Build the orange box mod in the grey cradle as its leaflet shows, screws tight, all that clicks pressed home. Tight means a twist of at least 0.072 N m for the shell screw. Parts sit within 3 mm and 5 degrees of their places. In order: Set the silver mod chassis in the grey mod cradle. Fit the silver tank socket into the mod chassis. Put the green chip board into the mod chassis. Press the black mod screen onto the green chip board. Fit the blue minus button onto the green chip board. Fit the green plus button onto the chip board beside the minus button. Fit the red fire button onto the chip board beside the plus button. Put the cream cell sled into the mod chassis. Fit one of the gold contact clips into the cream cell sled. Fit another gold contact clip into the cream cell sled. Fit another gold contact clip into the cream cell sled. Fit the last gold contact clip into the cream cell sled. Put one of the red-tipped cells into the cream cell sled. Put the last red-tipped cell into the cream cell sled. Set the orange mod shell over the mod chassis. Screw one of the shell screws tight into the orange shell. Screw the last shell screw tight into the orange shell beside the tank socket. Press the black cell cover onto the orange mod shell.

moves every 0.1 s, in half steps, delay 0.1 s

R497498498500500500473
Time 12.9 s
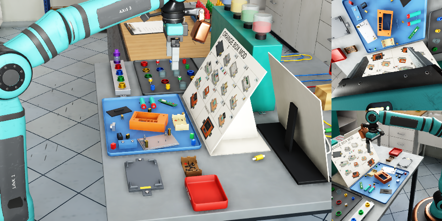C528 R505639588500600500490500599110

R495508491500498500500
R490526477500496500500
R483552459500492500500
R475578440500488500500
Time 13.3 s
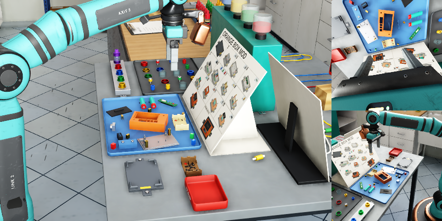C528 R504643586500600500488500599083

R471594430500484500500
R467604424500482500500
R467606422501482498500
R467608422501482498500
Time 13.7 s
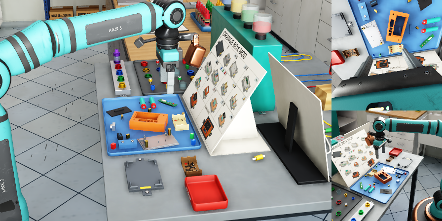C528 R500660574500600500478500598083

R467604424501484498500
R470598431500484500500
R476586446500488500500
R484574465500492500500
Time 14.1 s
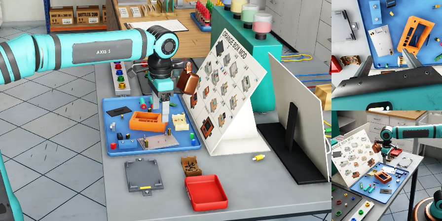C528 R495675563500600500470500595083

R492550481
R496528492
hold
hold
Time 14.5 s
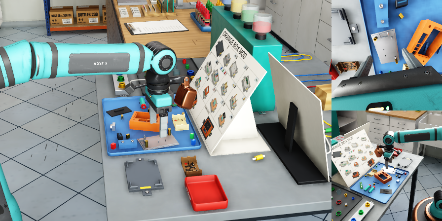C528 R494684560500600500468500595083

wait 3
R498496499
R496494499
hold
hold
R498498499
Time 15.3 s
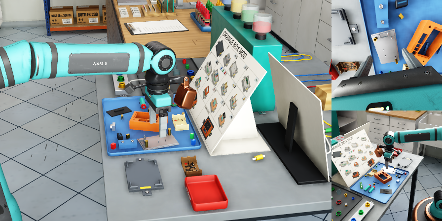C528 R494683560500600500468500595083

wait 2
R500518500500498500500
R500536500
R500552500
R500554500498500499500
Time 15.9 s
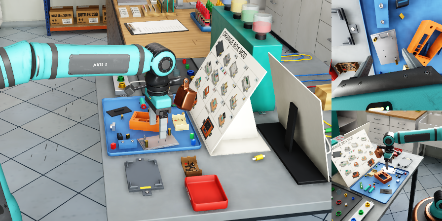C528 R494686560500600500467500594083

R498542499
R498530499
R498514499
R498506499
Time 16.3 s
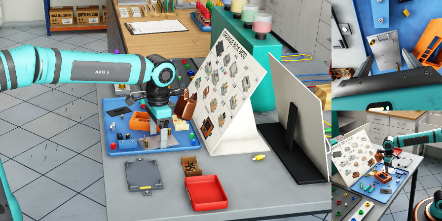C528 R494694560500600499467501594083

hold
R498498499500500500460
R498498499500500500460
R498498499500500500460
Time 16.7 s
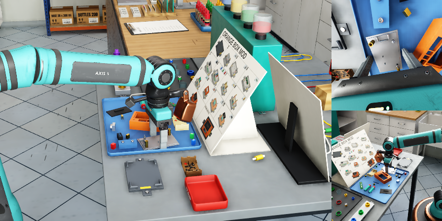C528 R494695560500600499467501594075

R498498499500500500490
R498498499500500500490
R498498499500500500490
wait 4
R498472499
R497446498500498500500
R494428488500490500500
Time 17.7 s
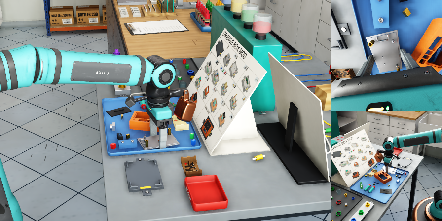C528 R494692560500600499467501594073

R492428474500478500500
R488450450500458500500
R484470432500442500500
R480488419500430500500
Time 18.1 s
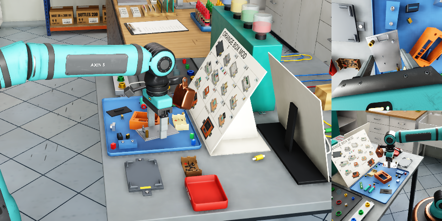C528 R493682554500600500449500586073

R478496414500426500500
R479498413500424500500
R477498412500424500500
R477496412500422500500
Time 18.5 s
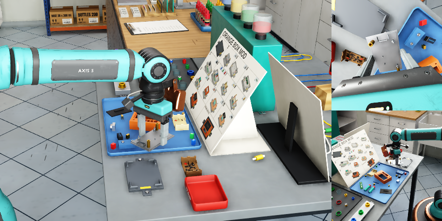C528 R490682541500600500421500561073

R477496412500422500500
R477498412498422499500
R479500413497424500500
R480508421497432500500
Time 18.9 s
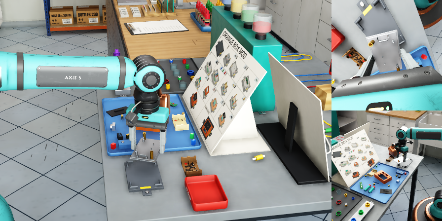C528 R486682525500600500401500515073

R483520434499442502500
R488536453500460500500
R492542471500476500500
R494534488498488499500
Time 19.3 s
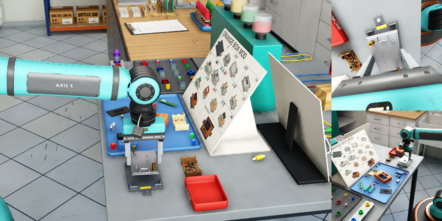C528 R484687515500600500401500487073

hold
hold
R498498499500500500500
hold
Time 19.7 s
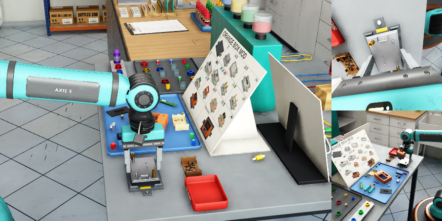C528 R483690515500600499401500485073

hold
R499498502
R499502502
R499508502
R498516499
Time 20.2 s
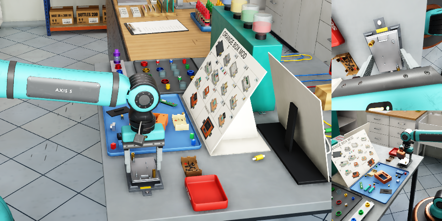C528 R484690515500600500401500485073

R498518499501500498500
R498518499
hold
hold
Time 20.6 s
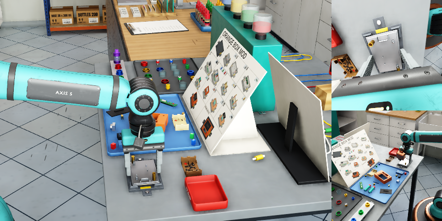C528 R484693515501600500401501485073

hold
hold
R498498499500500500510
R498498499500500500509
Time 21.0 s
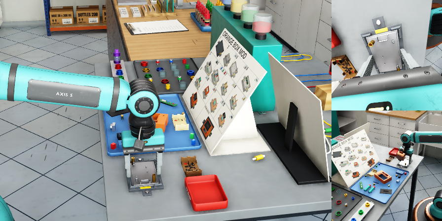C528 R484694515500600500401500485074

hold
R497498500
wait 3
R498470499
R499440502500502500500
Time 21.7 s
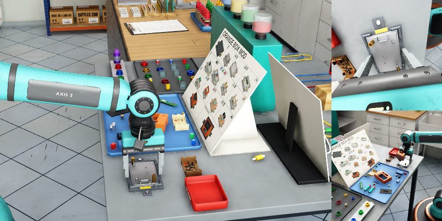C528 R484694515500600500401500485082

R494420508500512500500
R491420518500526500460
R484444533500546500460
R480468545500564500460
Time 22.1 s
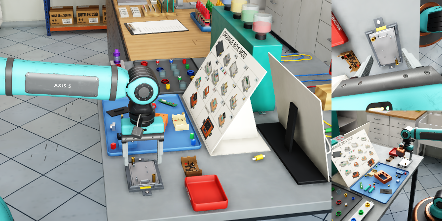C528 R483682517500600500400500494059

R476486554500576500473
R474494556500582500500
R474498556500582500500
R476498557500584500500
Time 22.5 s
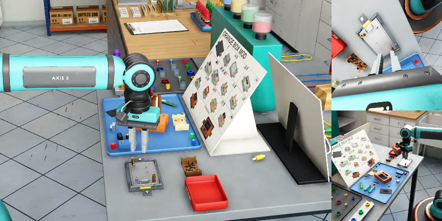C528 R479679525500600499407500536021

R476498557501584498500
R475498559501584498500
R473498558501582498500
R473498558502582501500
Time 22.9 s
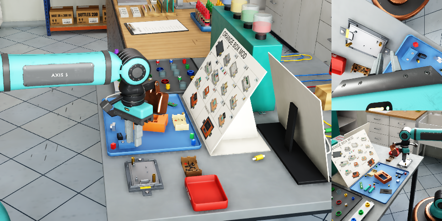C528 R476679534500600499430501571021

R476498557502582501500
R476498557502584501500
R476500557500584500500
R474498556500582500500
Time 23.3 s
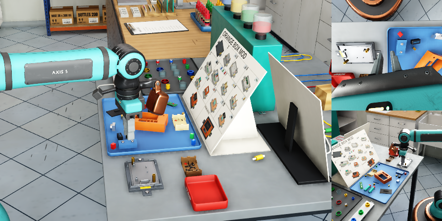C528 R472679544500600500471500596021

R476498557500582500500
R476498557501582498500
R475498559501584498500
R473498558500584500500
